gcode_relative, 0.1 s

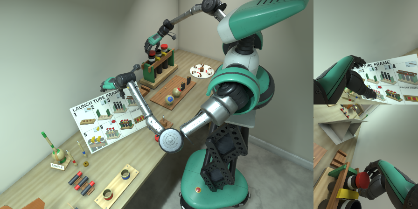R 607 -363 270, 32 -6 -95, 52 85 12, 49, tips 15 15 124, 21 79 125, 4 78 125, -12 72 122, -27 73 109. L 582 197 352, 19 -15 -97, -96 19 -21, 93, tips 15 7 124, 21 -100 125, 4 -101 125, -12 -101 122, -28 -101 104. Base. Camera 34 875 1057, 30 -65 -70, -93 -36 -6

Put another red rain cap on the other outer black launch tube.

T1 G91 G1 X-0.4 Y-0.9 Z-2.0 A1.6 B-1.0 C0.0 S33.9
T1 M100 (middle) 0.7 -1.2 0.0
